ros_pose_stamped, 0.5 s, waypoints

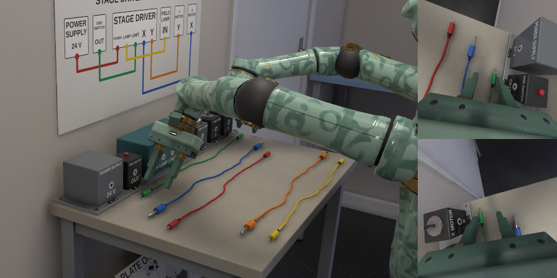R 654 -294 49, 11 -50 -86, -99 0 -12, 40. L 655 187 43, 12 50 -86, 99 0 14, 41. Base. Camera 30 1181 541, 43 -84 -32, -88 -47 6
right_pose: {position: {x: 0.6539, y: -0.2945, z: 0.0490}, orientation: {x: 0.671, y: -0.692, z: 0.226, w: 0.143}}
right_gripper: {position: 0.0399}
left_pose: {position: {x: 0.6546, y: 0.1872, z: 0.0426}, orientation: {x: -0.668, y: -0.695, z: -0.228, w: 0.135}}
left_gripper: {position: 0.0405}
base: {forward: 0.0000, left: 0.0000, turn_left: 0.000}

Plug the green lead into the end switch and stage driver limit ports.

right_pose: {position: {x: 0.6541, y: -0.2934, z: 0.0435}, orientation: {x: 0.671, y: -0.691, z: 0.228, w: 0.140}}
left_pose: {position: {x: 0.6533, y: 0.1880, z: 0.0423}, orientation: {x: -0.668, y: -0.695, z: -0.229, w: 0.134}}
